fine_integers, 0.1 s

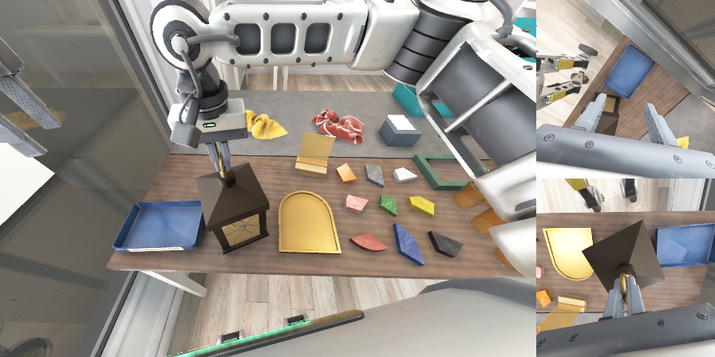R 382 24 1079, 0 0 -100, 1 100 0, 7. L 392 267 1182, 0 0 -100, 98 20 0, 60. Base. Head -11 50. Camera 115 -15 1339, 62 -13 -77, -20 -98 0
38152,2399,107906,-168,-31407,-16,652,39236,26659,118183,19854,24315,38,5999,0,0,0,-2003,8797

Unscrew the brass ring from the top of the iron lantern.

38132,2302,107706,4132,-31134,-14,4652,39228,26673,118153,19856,24318,36,5999,-2,2,1,-2004,8794
